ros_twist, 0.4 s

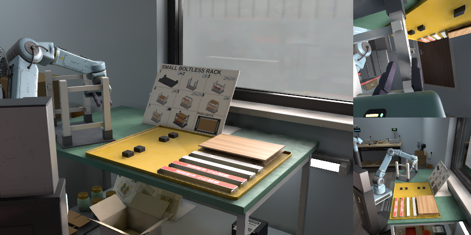R 375 -269 152, -78 -25 -57, 31 -95 0, 36. Base. Camera -1157 -288 492, 95 -16 -26, -17 -99 0

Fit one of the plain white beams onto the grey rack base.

twist: {linear: {x: 0.054, y: 0.013, z: 0.152}, angular: {x: 0.00, y: 0.00, z: 0.01}}
gripper: {position: 0.036}
cmd_vel: {linear: {x: 0.000, y: 0.000}, angular: {z: 0.000}}
